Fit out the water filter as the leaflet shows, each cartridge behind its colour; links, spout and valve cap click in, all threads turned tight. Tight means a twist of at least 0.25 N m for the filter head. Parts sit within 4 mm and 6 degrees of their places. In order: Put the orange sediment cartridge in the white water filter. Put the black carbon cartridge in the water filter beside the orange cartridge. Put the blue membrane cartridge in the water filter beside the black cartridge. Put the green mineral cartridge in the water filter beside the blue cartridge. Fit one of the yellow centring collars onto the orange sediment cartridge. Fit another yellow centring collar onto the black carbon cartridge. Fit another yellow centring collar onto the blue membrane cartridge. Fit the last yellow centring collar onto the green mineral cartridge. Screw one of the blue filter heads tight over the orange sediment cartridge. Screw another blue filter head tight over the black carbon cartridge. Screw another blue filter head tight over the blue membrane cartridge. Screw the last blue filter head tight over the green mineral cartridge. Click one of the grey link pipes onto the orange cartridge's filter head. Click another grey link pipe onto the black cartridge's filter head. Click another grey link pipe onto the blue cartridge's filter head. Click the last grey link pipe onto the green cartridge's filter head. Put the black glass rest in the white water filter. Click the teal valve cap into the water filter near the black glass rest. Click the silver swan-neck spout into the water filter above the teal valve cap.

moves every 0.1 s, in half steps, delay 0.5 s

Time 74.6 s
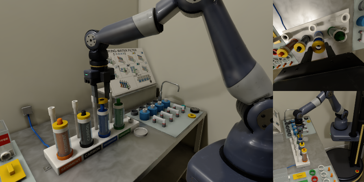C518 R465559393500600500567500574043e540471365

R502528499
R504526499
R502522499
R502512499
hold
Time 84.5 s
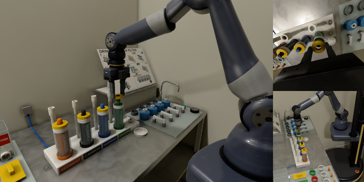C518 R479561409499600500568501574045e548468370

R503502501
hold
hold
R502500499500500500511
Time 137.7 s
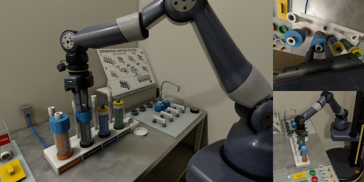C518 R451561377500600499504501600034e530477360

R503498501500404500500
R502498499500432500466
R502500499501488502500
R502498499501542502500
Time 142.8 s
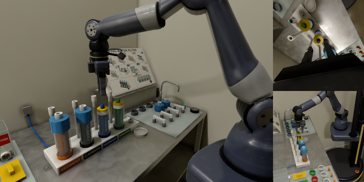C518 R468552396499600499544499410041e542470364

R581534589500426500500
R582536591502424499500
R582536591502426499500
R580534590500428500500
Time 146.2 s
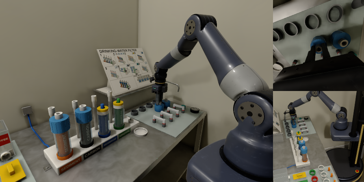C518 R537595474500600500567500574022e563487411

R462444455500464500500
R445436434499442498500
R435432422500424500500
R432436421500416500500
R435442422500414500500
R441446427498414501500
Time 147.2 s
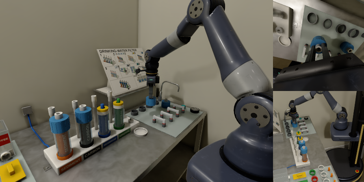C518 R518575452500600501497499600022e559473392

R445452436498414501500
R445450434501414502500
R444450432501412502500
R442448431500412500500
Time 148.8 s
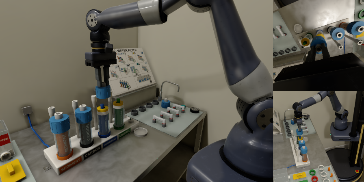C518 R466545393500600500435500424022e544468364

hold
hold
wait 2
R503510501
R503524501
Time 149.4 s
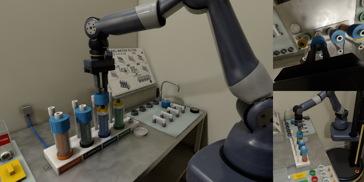C518 R466549392500600499436499423022e543469364

R504534501
R502534499
R502528499
R502518499501504502500
R502508499501528502500
R502502499500556500500
R502500499500582500500
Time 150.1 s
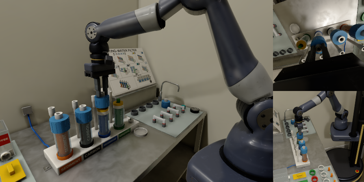C518 R466555393500600499436499423022e541470365

R503500501500602500500
R503500501500610500500
R504500501500614500500
R504500501500612500500
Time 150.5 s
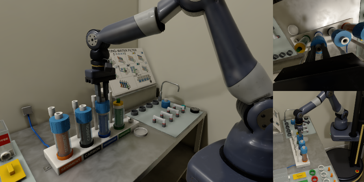C518 R466559393499600500429499429022e541471365

R507500502500612500500
R507500502500614500500
R509500501500612500500
R508500499500610500500
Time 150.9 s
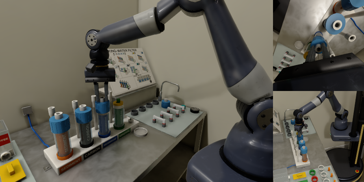C518 R465559392499600500400499493022e540471365

R510500499500612500500
R510500499500614500500
R510500499500614500500
R511500496500612500500
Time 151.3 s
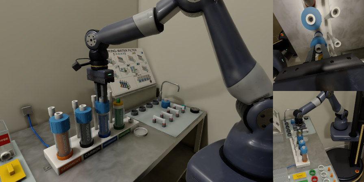C518 R465559393499600500430500571022e540471365

R511500496500614500500
R511500494497612499500
R509500495497612499500
R508500493497612499500
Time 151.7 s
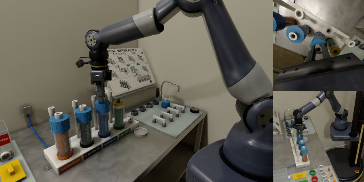C518 R465559393499600500507500600022e540471365

R508500493498614501500
R508500491498614501500
R506500492496612501500
R506500492497610503500
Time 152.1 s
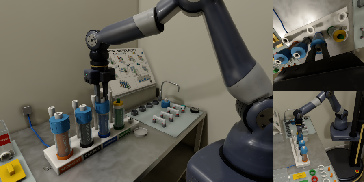C518 R465559394499600501580501560022e540471365

R504500492499612503500
R504500492499612503500
R502500493499608503500
R503500495499592503500
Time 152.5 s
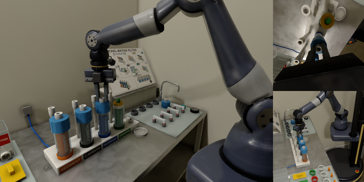C518 R466559394500600501598500479022e540471365

R501500496499572503500
R501500496499540503500
hold
hold
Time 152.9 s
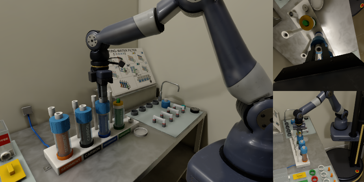C518 R466559393500600500549500413022e540471365

R502498499500500500500
hold
hold
hold
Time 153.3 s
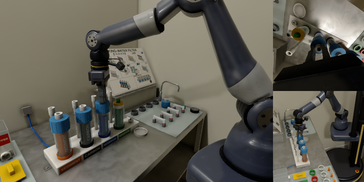C518 R466559393500600500498500400022e540471365

R501498497501470502511
R501500497501440502500
R501500497501412502500
R502498499500392500500
R502498499500386500500
R502498499500382500500
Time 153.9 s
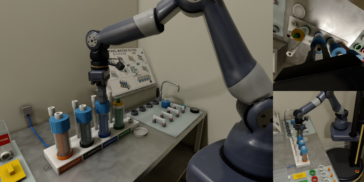C518 R466559393500600500499500400022e540471365

R503498501500382500500
R503498501500382500500
R502500499500384500500
R502498499500382500500
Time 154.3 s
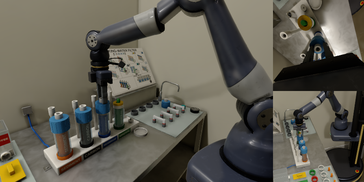C518 R466559393499600500565500424033e540471365

R502498499500382500500
R503498501500384500500
R503498501500380500500
R502498499500382500500
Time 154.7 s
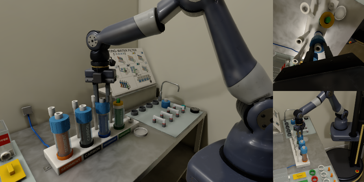C518 R466559393499600500600501502033e540471365

R502500499502382499500
R502500499502384499500
R502498499500384500500
R502498499500382500500
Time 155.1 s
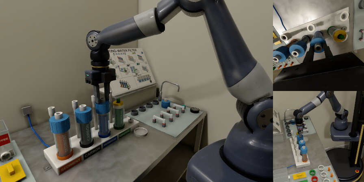C518 R466559393499600499560501580033e540471365

R504498501500380500500
R504498499500384500500
R502498499500384500500
R502498499502386499500
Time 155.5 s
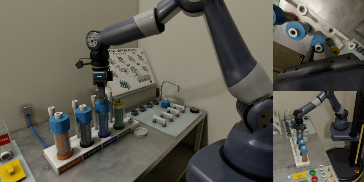C518 R466560393499600500476500597033e540471365

R503500501502404499500
R502498499500432500466
R502498499500490500500
R503498501500542500500
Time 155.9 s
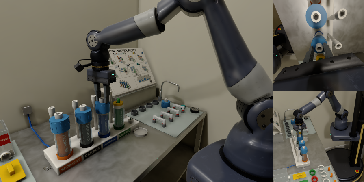C518 R466559393499600499409500541033e540471365

R504500501500584500500
R504500501500608500500
R506500500500616500500
R506500500500620500500
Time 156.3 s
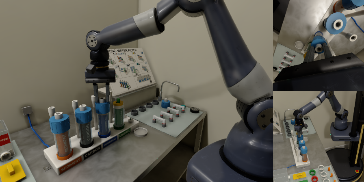C518 R466559393500600500402500483026e540471365

R506500500501620502500
R508500499501618502500
R508500499500620500500
R510500499500620500500
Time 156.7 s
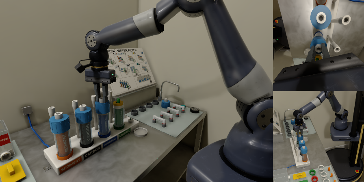C518 R465559393500600500411500546022e540471365

R510500497500620500500
R510500497500620500500
R510500497498620501500
R509500495498618501500
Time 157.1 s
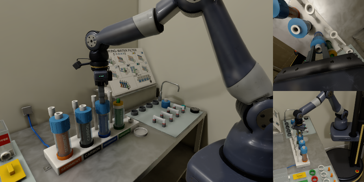C518 R465560393499600500480500598022e540471365

R509500495498620501500
R508500493498620501500
R506500494498618501500
R506500494498618501500
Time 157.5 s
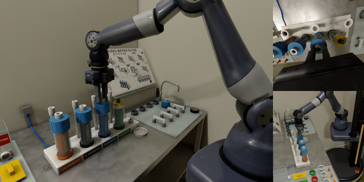C518 R465560393499600500565501576022e540471365

R504500494499620503500
R504500494499620503500
R504500494499618503500
R503500495499616503500
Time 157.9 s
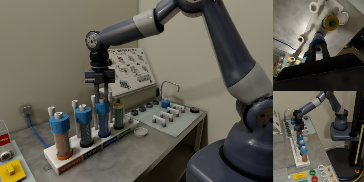C518 R465560394500600500599500486022e540471365

R503500495499600503500
R501498496501572502500
R501498497501540502500
R501498497
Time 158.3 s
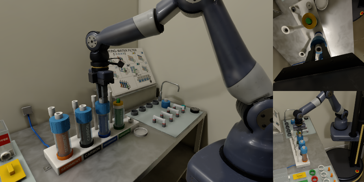C518 R466560393500600500561500421022e540471365

R501498497501504502500
hold
hold
R501498497501472502511
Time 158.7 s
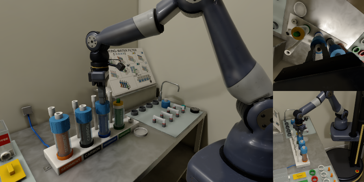C518 R466560393500600499501499400022e540471365

R501498497501442502500
R501498497501414502500
R502498499500394500500
R503498501500384500500
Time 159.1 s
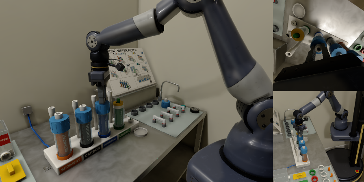C518 R466560393500600499498499400022e540471365

R503500501500384500500
R503500501500384500500
R502498499500380500500
R502498499500382500500
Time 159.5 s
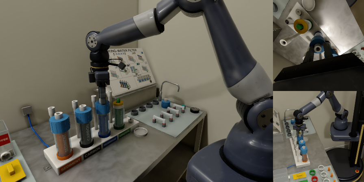C518 R466560392500600500547500412033e540471365

R504498499500382500500
R502498499500384500500
R502498499500380500500
R503498501500382500500
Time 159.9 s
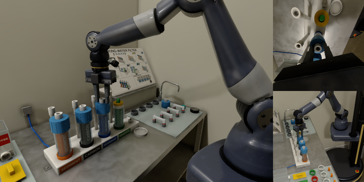C518 R466560393499600500600501492033e540471365

R503498501500382500500
R502498499500384500500
R502500499500384500500
R502500499500382500500
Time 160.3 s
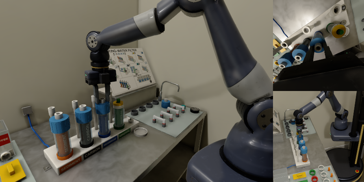C518 R466560393499600500577501564033e540471365

R502498499502384499500
R504498499502382499500
R504498499500382500500
R503498501500384500500
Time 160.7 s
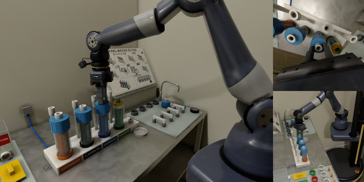C518 R466560393499600499497501600033e540471365

R503498501500388500500
R502498499500404500500
R502498499500434500466
R502498499500488500500
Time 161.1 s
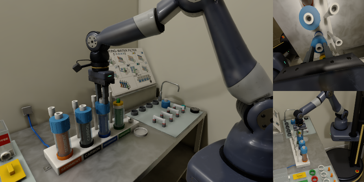C518 R466560392499600500420500560033e540471365

R503500501500542500500
R504500501500584500500
R504500501500610500500
R506500500500618500500
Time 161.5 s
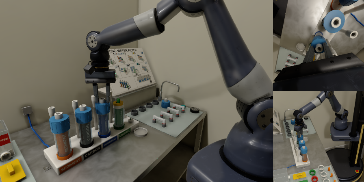C518 R466560393499600500401499487033e540471365

R507500502500620500500
R506500500500620500500
R508500499500620500500
R508500499500620500500
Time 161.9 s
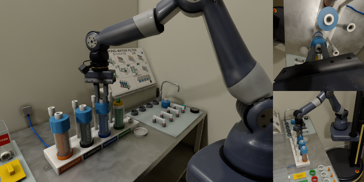C518 R465560392499600499407499536022e540471365

R510500499500620500500
R510500497499622498500
R510500497497620499500
R510500497497620499500
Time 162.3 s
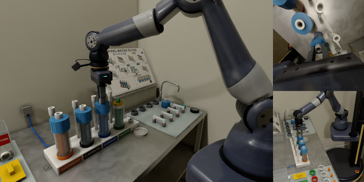C518 R465560393499600500459500591022e540471365

R509500495497620499500
R509500495497620499500
R508500493498620501500
R506500494498620501500
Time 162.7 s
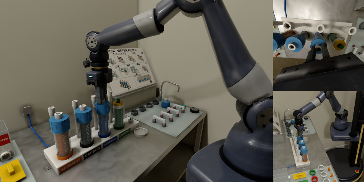C518 R465560393499600500546500589022e540471365

R506500494498618501500
R504500494498620501500
R504500494499620503500
R504500494499620503500
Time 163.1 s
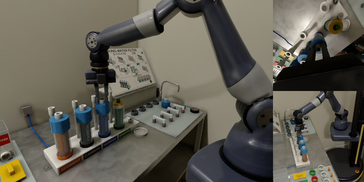C518 R465560394499600501600501508022e540471365

R503500495499616503500
R503500495499598503500
R501500496500574500500
R501500496500542500500
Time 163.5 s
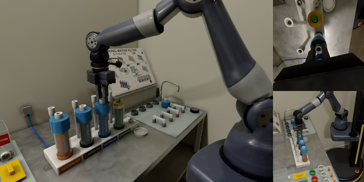C518 R466560393500600500576500435022e540471365

hold
hold
R502498499500500500500
hold
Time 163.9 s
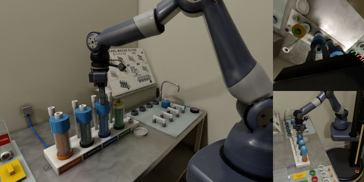C518 R466560393499600500509500400022e540471365

hold
hold
R502498499
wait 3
R502498499500496500512
R502498499500474500500
R501498497500446500500
R501500497500414500500
R504500499500392500500
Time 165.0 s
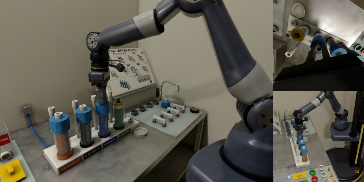C518 R466560393500600500497500400022e540471365

R504498501500384500500
R503498501500384500500
R502498499500382500500
R502498499500382500500
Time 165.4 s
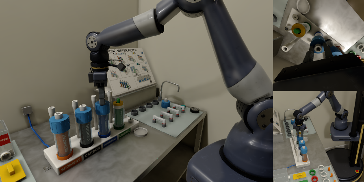C518 R466560393500600500527500404034e540471365

R502498499500382500500
R503498501500382500500
R503498501500382500500
R502498499500384500500
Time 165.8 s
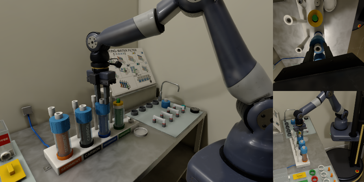C518 R466561393499600500591501458034e540471365

R502498499500382500500
R502500499500382500500
R502500499502384499500
R504498499502384499500
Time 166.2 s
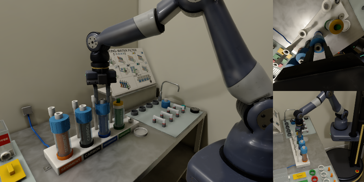C518 R466560393499600500589501545034e540471365

R504498499500382500500
R503498501500382500500
R503498501500380500500
R502498499500386500500
